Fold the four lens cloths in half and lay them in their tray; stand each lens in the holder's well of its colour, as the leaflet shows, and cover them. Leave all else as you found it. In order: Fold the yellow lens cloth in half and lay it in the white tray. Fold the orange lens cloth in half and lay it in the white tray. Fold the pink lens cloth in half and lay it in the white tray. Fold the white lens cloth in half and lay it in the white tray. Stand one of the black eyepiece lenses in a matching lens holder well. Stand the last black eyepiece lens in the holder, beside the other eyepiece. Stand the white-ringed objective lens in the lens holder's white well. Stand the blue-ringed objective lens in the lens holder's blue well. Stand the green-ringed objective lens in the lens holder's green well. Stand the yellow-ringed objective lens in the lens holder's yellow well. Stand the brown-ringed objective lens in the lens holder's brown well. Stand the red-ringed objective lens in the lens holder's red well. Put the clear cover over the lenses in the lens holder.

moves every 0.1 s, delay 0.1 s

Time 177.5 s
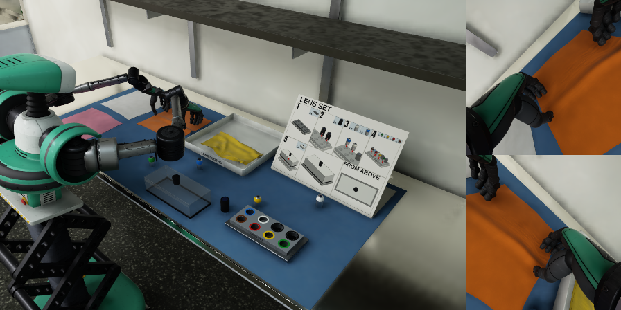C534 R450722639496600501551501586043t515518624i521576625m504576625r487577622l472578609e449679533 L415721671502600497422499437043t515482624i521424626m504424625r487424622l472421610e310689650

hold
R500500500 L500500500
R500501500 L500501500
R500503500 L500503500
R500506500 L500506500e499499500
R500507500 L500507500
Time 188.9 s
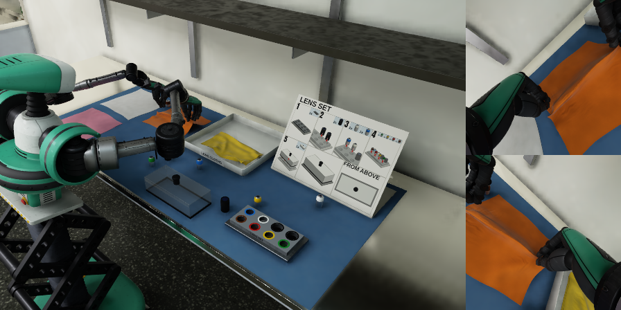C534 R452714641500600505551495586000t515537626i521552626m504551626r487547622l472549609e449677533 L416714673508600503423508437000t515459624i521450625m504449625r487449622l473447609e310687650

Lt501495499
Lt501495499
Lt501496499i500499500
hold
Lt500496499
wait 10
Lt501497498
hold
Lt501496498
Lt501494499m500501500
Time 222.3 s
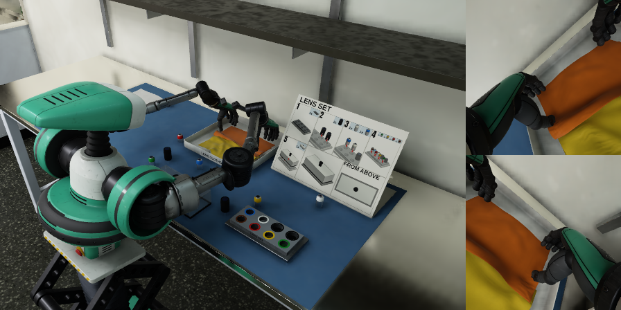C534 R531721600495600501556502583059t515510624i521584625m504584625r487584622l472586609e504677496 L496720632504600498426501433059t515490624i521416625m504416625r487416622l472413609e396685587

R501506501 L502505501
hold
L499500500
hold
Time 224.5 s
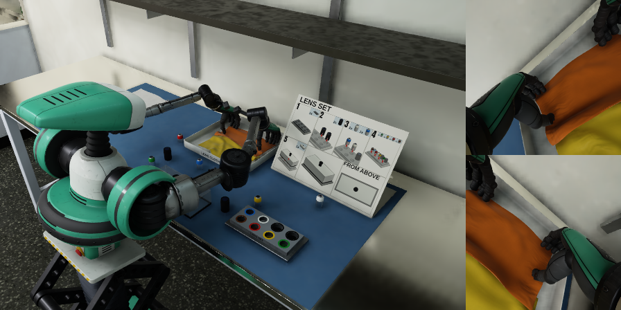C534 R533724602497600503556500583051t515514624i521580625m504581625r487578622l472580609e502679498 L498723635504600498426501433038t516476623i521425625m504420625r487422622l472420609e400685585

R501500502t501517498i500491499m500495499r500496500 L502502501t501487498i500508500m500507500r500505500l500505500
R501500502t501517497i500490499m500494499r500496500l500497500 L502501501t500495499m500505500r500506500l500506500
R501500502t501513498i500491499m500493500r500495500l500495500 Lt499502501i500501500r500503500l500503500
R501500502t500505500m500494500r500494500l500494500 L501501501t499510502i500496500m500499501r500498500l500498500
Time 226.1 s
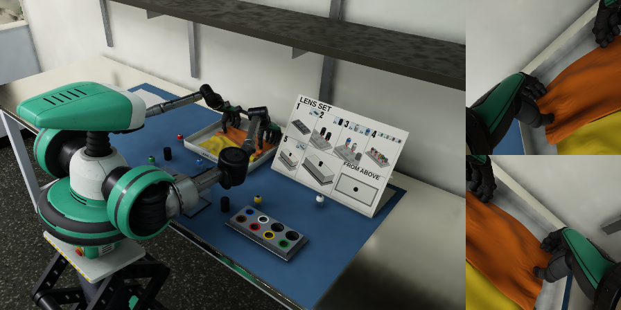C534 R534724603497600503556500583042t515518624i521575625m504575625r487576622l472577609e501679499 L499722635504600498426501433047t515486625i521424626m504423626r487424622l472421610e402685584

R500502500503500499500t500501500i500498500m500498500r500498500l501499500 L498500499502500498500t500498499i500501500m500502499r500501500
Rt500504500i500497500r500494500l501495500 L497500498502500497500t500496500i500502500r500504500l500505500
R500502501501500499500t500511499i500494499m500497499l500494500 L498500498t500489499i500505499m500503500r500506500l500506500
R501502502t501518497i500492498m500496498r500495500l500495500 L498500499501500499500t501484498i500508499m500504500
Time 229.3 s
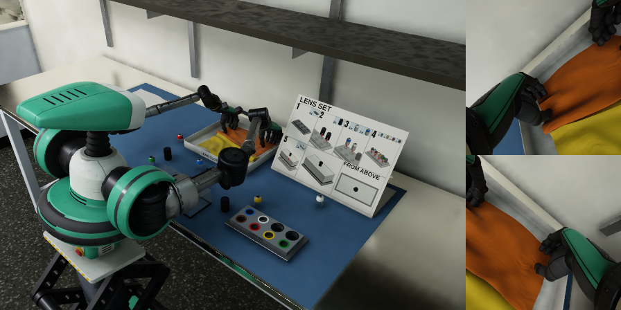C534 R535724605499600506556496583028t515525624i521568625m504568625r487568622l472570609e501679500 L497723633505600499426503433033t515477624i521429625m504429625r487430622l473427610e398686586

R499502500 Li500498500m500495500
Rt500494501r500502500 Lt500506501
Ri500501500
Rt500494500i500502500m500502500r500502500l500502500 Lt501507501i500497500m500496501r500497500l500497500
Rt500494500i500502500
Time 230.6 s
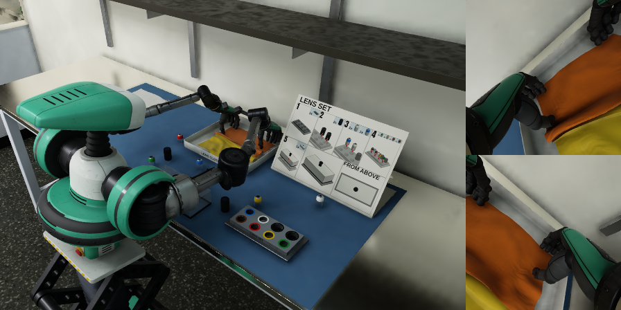C534 R534724605498600506556496583046t515515624i521576625m504576625r487577622l472579609e501679499 L497723633505600499426503433057t515490624i521420625m504417625r487420622l473418609e398686586

Rt500496501i500502500 Ll500498500
Lm500499500
Rt500498501 Lt500496501i500502500m500501500r501504500l500504500
Rt499499500 Lt500489501i500505500m500503500r501505500l500505500
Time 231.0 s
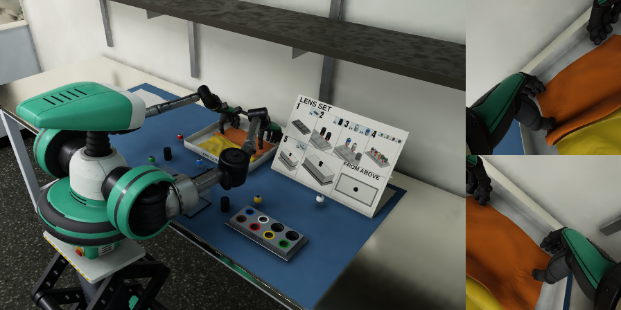C534 R534724604498600506556496583051t515513625i521578625m504578625r487579622l472580610e502679499 L497723633505600499426503433062t515493624i521418625m504415625r487418622l472416609e398686586

Lt501484499i500507499m500505499
Rt499500500 Lt501484499i500507500l500502500
Li500506500m500505500r500504500l500504500
Lm500505500r500506500l500506500
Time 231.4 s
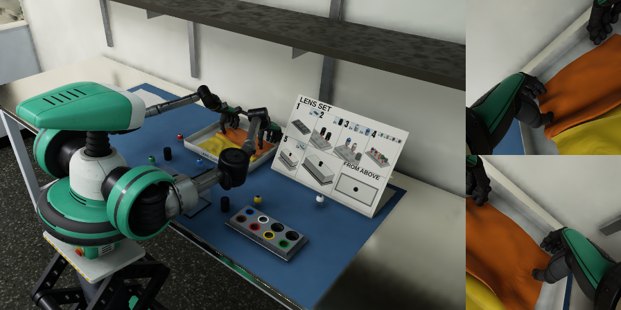C534 R534724604498600506556496583050t515513625i521578625m504578625r487579622l472580610e502679499 L497723633505600499426503433041t516479624i521425625m504420625r488422622l472420609e398687586

Rt500501500 Lt500499500i500503500m500505500r500507500l500507500
Li500503500m500504500r500506500l500506500
Rt500501500 Lt499501500i500502500
Rt500502500 Lm500502500r500503500l500503500
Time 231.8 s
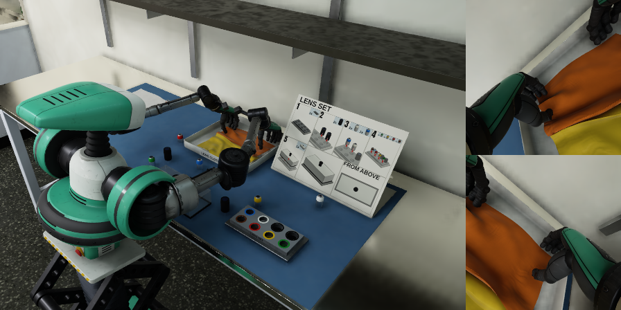C534 R534724604498600506556496583050t515513625i521578625m504578625r487579622l472580610e502679499 L497723633505600499426503433034t516477623i521430625m504425625r488430622l472428609e398687586

hold
Lt500501501
Rt500503499 Lr500501500
Ll500501500
Lm500501500r500501500
Lr500501500l500502500
Lm500501500
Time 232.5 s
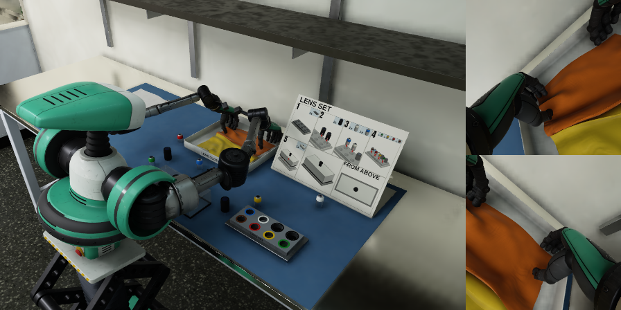C534 R534724604498600506556496583048t515516624i521578625m504578625r487579622l472580610e502679499 L497723633505600499426503433033t516477624i521430625m504427625r488434622l472432609e398687586

hold
R500501501501500499500t499501501 Lt499502500i500499500r499498500l500497500
R500501500502500499500 Lt499504500i500496500m500498500r499493500l500492500
R500501500 Lt499506500i500493500m500496500r500490500l500489500
Lt500507500r500492500
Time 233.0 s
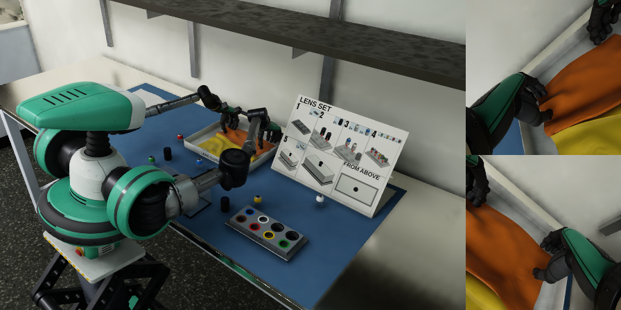C534 R534724604499600507556494583048t515516625i521578625m504578625r487579622l472580610e503680498 L497723633505600499426503433036t515478624i521427625m504426625r487429622l472427609e398687586

R500502501500500499500 Li500497500
Lt500505500
Lt500504501
R501502500t500501500 Lt500506501i500498500m500497501r500497500l501497500
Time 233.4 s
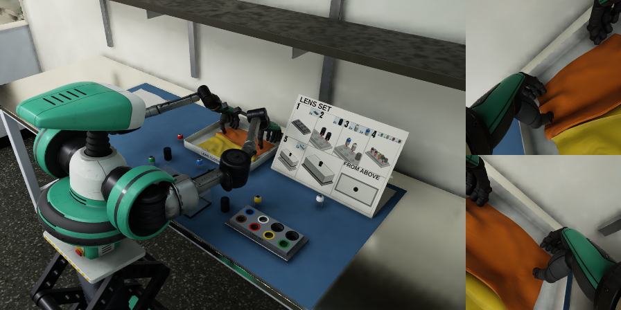C534 R534724604500600507556494583048t514516625i521578625m504578625r487579622l472580610e503680498 L497723633505600499426503433045t515483624i521423625m504423625r487423622l472421609e398687586

Lt500506501
Lt500508500i500496500m500496500r500496500l500496500
Lt500507500i500496500m500497500r500497500l500497500
Lt500506500m500497500
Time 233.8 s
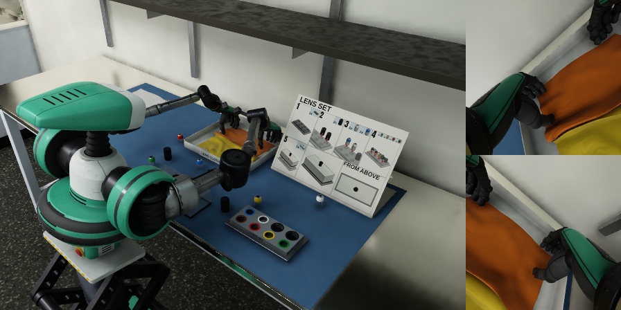C534 R534724604500600507556494583048t515516625i521578625m504578625r487579622l472580610e503680498 L497723633505600499426503433055t515490624i521419625m504419625r487419622l472417609e398686586

Rt500500499 Lm500499500
Lt500505500i500497500m500497500r500497500l500497500
hold
Rt501500500 L500503500500500500500
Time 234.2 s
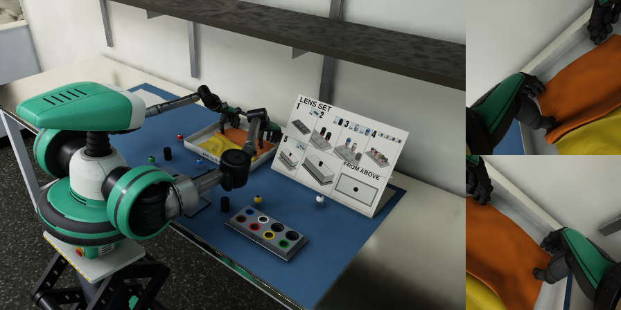C534 R534724604500600507556494583048t515515624i521578625m504578625r487579622l472580610e503680498 L497723633505600498426503433063t515494625i521416625m504416625r487416622l472413609e398686586

Lt501502500
Lt501500500i500502500m500501500r500502500l500503500
Lt501493500i500504500m500502500r500506500l500507500
Rt500501501 L500502501500500500500t501488500i500506500m500503500
Lt501487500i500506500m500504500r500504500
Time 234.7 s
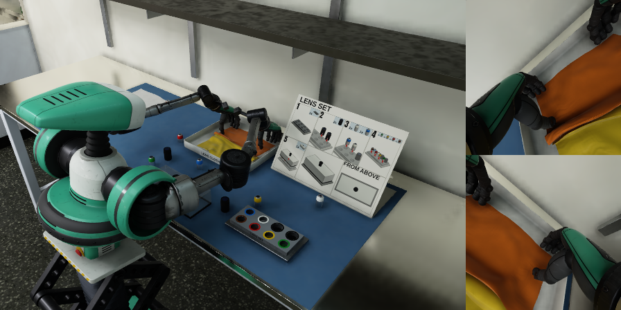C534 R534724604500600507556494583048t515516624i521578625m504578625r487579622l472580610e503680498 L497723633505600498426502433053t515487625i521420625m504418625r487421622l472420609e398686586

Lt500492500m500504500r500504500l500503500
Li500503500m500505500r500506500l500505500
Lt500498500i500503500m500505500r500506500l500506500
Lr500505500l500505500
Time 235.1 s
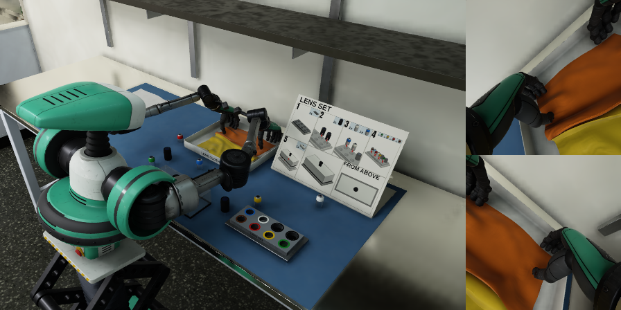C534 R534724604500600507556494583047t515516625i521578625m504578625r487579622l472580610e503680498 L497723633505600498426502433043t515483625i521425625m504424625r487427622l472425609e398686586

Rt500499500 Li500502500r500504500l500504500
Li500502500m500502500l500503500
R501502501 Li500501500m500501500l500501500
R502502502501500499500 L502503502t500502500i500496500m500497500r500495500l500496501
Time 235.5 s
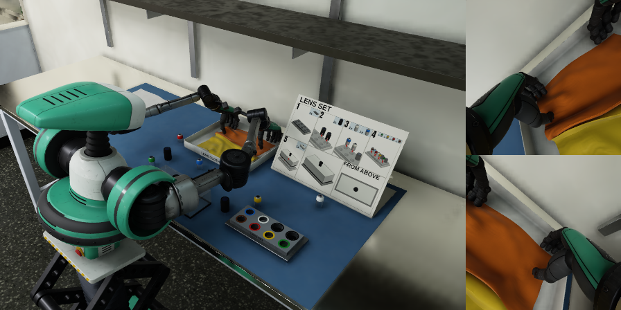C534 R534724604500600507556494583048t515515625i521578625m504578625r487579622l472580610e503680498 L497723633505600498426502433041t515483625i521427625m504426625r487430622l472429609e398686586

R503501504502500499500 L503503503m500496500r500492500l500492500
R503502504 L503503503t500508500i500489500m500490500r500485500l501487500
R504502505 L503503504500500500500t500502500i500497500m500497500r500493499l500493499
R504502504 L503503504t500507500i500493500m500494500r500492499l500492499
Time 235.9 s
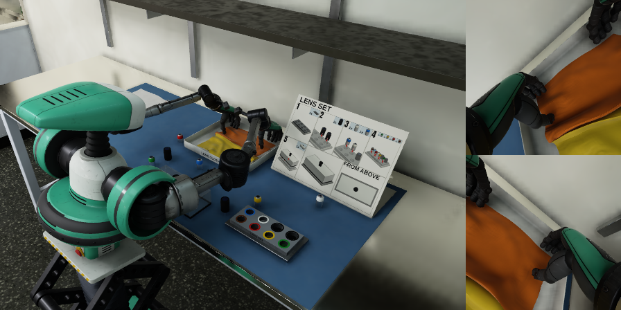C534 R535724606500600509556492583049t515514625i521578625m504578625r487579622l472580610e502680499 L498723634505600498426502433054t515488624i521418625m504418625r487418622l472416610e400686585

R503502505t499502499 L503503504t500504500i500498500m500498500r500498500l500497500
R504502504 L502503504t500509500i500493500m500492500r500493500l500494499
R504502505 L502503504t500505500i500498500m500495500r500498500l500498500
R504502505t499502500 L502503504t500508499i500495500m500492500r500495500l501498500
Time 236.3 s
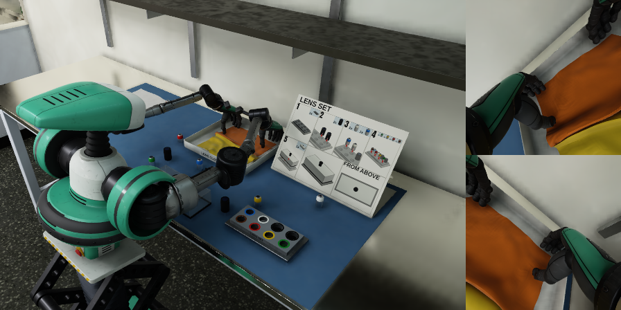C534 R537724607500600509555493583048t515515624i521578625m504578625r487579622l472580610e499679501 L499723636505600498426502433066t515494625i521413625m504413625r487412622l472411609e402685584

R503502505 L503503503t500507499m500494500l500497499
R503502505 L503503504t500507499i500496500m500493500r500496500l500497499
R504502504 L503502504t499507500i500497500m500494500r500497500l500497499
R505502505 L503502504m500494500
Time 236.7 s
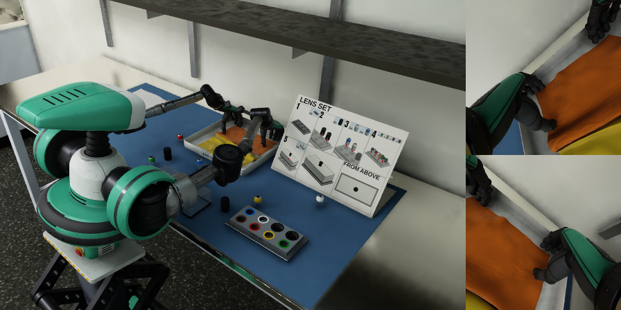C534 R538724609500600509555493583048t514515624i521578625m504578625r487579622l472580610e496679504 L500723637505600498426502433077t516500624i521409625m504407625r487408622l473409609e405684582

R504502504t500502501 Lm500498500l500497499
R502502503 L501502502m500502500
Lt500499500m500504500
Rt501502500
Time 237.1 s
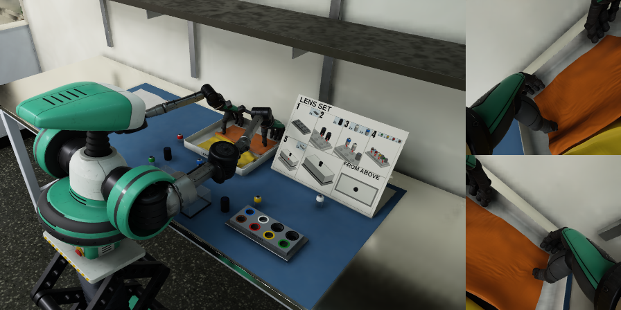C534 R538724609500600509555493583048t515515625i521578625m504578625r487579622l472580610e493678506 L500723637505600498426502433080t515503624i521408625m504407625r487407622l472406607e406683582

Lt500498500
Rt501500500i500501500m500501500r500501500l500502500 Lt500497500
R500499501 Lt500496501
R500495500500500500500t500499500i500501500m500501500r500501500 Lt500496501
R499492499499500500500t500496500i500503500m500503500r500503500l500503500 Lt500495501
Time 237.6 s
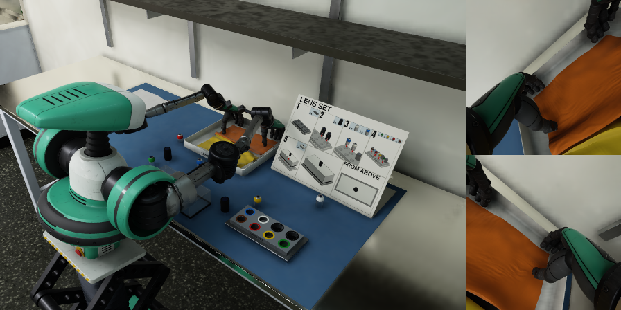C534 R538723609500600509555493583049t515515625i521579625m504579625r487580622l472582610e494678506 L501723637504600498426502433079t515502624i521408625m504408625r487407622l472406607e406683582

R499490498t500498500i500501500m500501500r500501500l500501500 Lt500494501
R498493497499500501500t500494500i500505500m500505500r500505500l501503500
R498497496t500498500i500501500m500501500r500501500l501501500 Lt500494500
R497500496499500501500t500494499i500506500m500506500r500506500l500506499
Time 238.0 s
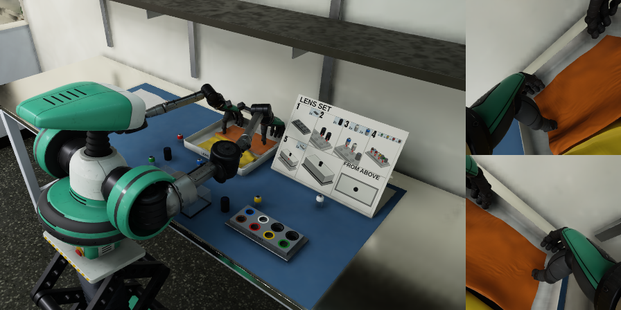C534 R538720608499600507556494583057t515511625i521583625m504583625r487583622l473585610e496677505 L500723637504600498426502433077t515500624i521408625m504408625r487407622l472406607e406683582

R497501495t500498499i500502500m500502500r500502500l500502500 Lt500495500
R497501495499500501500t500493500i500507500m500507500r500507500l500505499
R497501495t500499500i500501500m500501500r500501500l501500500
R497501496499500501500t500494500i500505500m500505500r500505500l500504499
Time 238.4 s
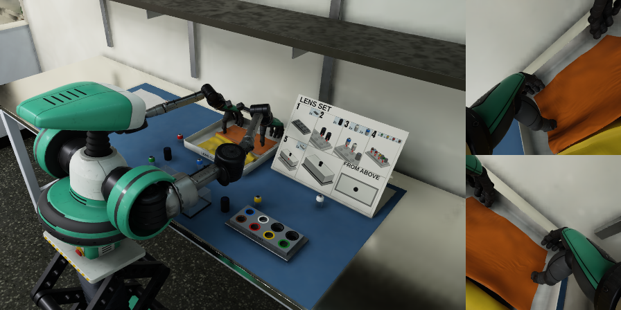C534 R536721606499600506556495583068t515505624i521588625m504588625r487589622l473590609e499677501 L500723637504600498426502433076t515499624i521408625m504408625r487407622l472406607e406683582

R497500496t500499500i500501500m500501500r500501500l500502500
R497500495499500501500t500493500i500507500m500507500r500507500l500506498 Lt500496501
R498500495t500499500i500501500m500501500r500501500l500501500
R498501495498500501500t500495500i500505500m500506500r501505500l500505498
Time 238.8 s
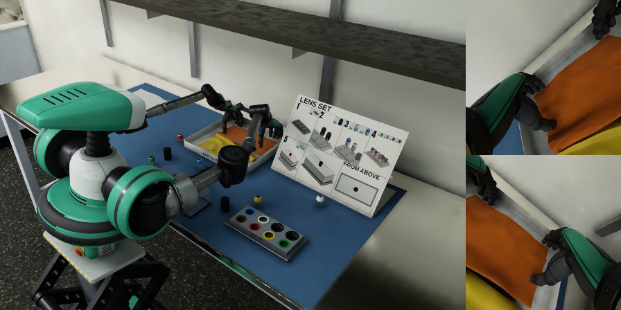C534 R535721604498600505556497583076t515501624i521592625m504592625r487593622l472594607e502678499 L500722637504600498426502433075t515498625i521408625m504408625r487407622l472406607e406683582

R498501496t500493500i500506500m500507500r501506500l500505498
R498503497
R499505499t500497500
R500507500
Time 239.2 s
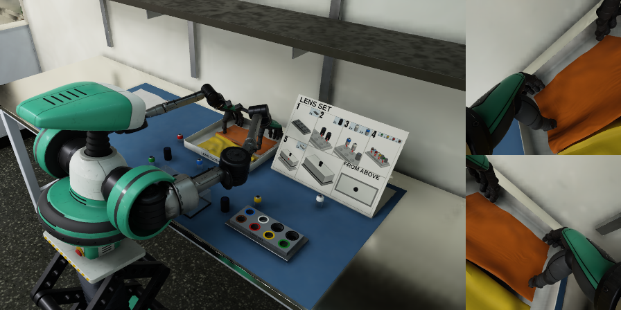C534 R534722602497600504556498583090t515494624i522599625m504599625r488599622l473599605e503678498 L500722637504600498426502433075t515498625i521408625m504408625r487407622l472406607e406683582

R500507501 Lt501497500
R500507501
R500506500
R500504500
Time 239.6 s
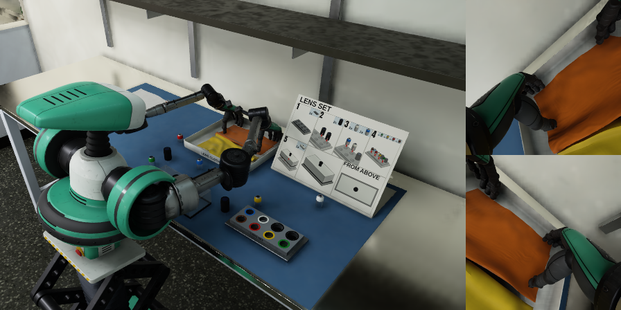C534 R534724603497600504556498583090t515494624i522599625m504600625r488599622l473599605e503679498 L500723637504600498426502433075t515498624i521408625m504408625r487407622l472406607e406683582

hold
hold
R500502499t500502500i499499500m500499500r500496500l500498501 Lt500498500
R499502498499500499500t500508502i499496501m500497501r500494500l500496502
R499502498t500502500i500498500m500499500r500497500l500498501
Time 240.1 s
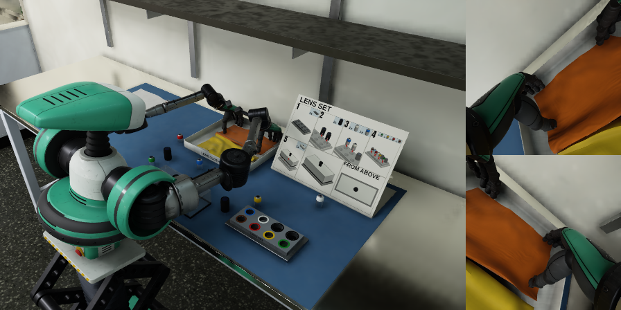C534 R534725602497600504556498583088t515496624i521598625m504599625r488597622l473597606e503679497 L500723637504600498426502433075t515498624i521408625m504408625r487407622l472406607e406683582

R498502498t500510501i500495501m500497500r500498500l500498501
Rt500499499i500501499
R499502498t500502499i500497499m500495500r500497500l500498501
Rt500502499m500495500 Lt501498501
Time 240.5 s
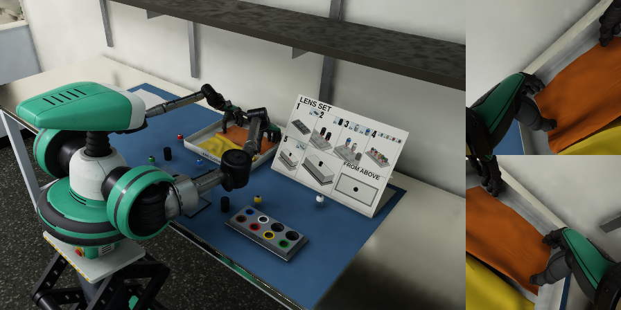C534 R533725601498600503556499583080t515500624i521595625m504595625r488593622l472595607e504679496 L500723637504600498426502433075t515498624i521408625m504408625r487407622l472406607e406683582

R499502498t500504500i500495500m500495500r499497500l500497501
R499502498t501510501i500494501r499495500l500495502
R499502498t501524500i500488501m500494500r500494500l500495501
R499502499t502534496i500483499m500491499l500496501
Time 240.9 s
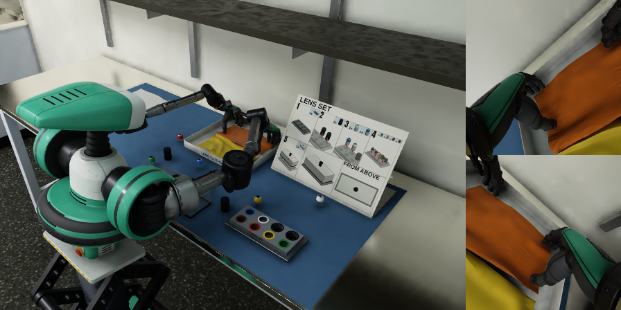C534 R533724600498600503556499583064t515509625i521586626m504589625r487588622l473589609e505679495 L500722637504600498426502433075t515498625i521408625m504408625r487407622l472406607e406683582

R500503499m500491499r500496500l500496500
R500503500t501515496i500489498m500489499r500492500l500492500 Lt500499500
Rt500501500i500493499m500490500r500487500l500488500
Rt499495502i500496500r500487500l500488500
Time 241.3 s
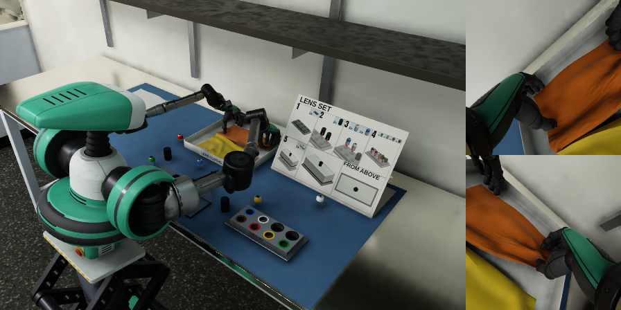C534 R533725600498600503556498583023t517535621i521570624m504576624r488578622l473579609e505680494 L500722637504600498426502433075t515498625i521408625m504408625r487407622l472406607e406683582

Rt499493503r500490500l500491500
Rm500497501r500494500l500494500 Lt500499500
Rt499495501r500496500
Ri500500501r500497500l500497500
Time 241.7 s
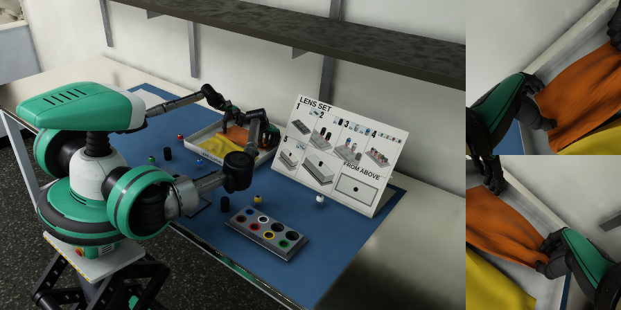C534 R533725600498600503556498583026t516530623i521569624m504572625r488568622l472570609e505679494 L500722637504600498426502433075t515498625i521408625m504408625r487407622l472406607e406683582

Rm500498500
Rt499497501
Rr500499500l500499500
R500502500i500501500
R500501500498500501500t499495501i500503500m500501500r500503500l500503500
R499501500t499493501i500504500m500502500r500507500l500507500 Lt501500500
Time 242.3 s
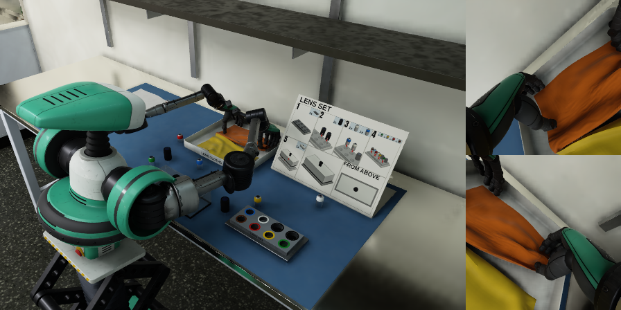C534 R533725600498600503556498583028t516528624i521569625m504571625r488565622l472568609e505679495 L500722637504600498426502433075t515498625i521408625m504408625r487407622l472406607e406683582

R498501500t499488500i500508500m500507500r500513500l500513500
R498501498t500494500i500503500m500503500r500506500l500506500
R498501497t500490500i500507500m500507500r500508500l500507500
R498501497t500494500i500503500m500504500r500502500l500502500
